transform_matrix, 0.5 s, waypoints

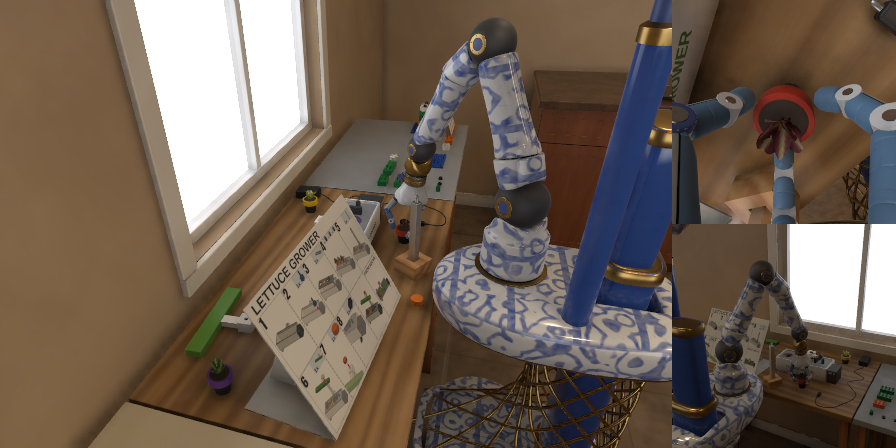R 339 -201 48, 14 -1 -99, -99 1 -14, 53, tips 0 -34 147, 30 18 146, -30 17 146. Base. Camera 173 949 757, 27 -81 -52, -96 -29 -4
matrix: -0.006 -0.990 0.139 0.339 -1.000 0.005 -0.007 -0.201 0.006 -0.139 -0.990 0.048; gripper: 0.053; thumb: 0.000 -0.034 0.147; index: 0.030 0.018 0.146; middle: -0.030 0.017 0.146
base: 0.000 0.000 0.000

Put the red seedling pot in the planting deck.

gripper: 0.032; thumb: 0.000 -0.027 0.146; index: 0.025 0.015 0.146; middle: -0.025 0.014 0.146
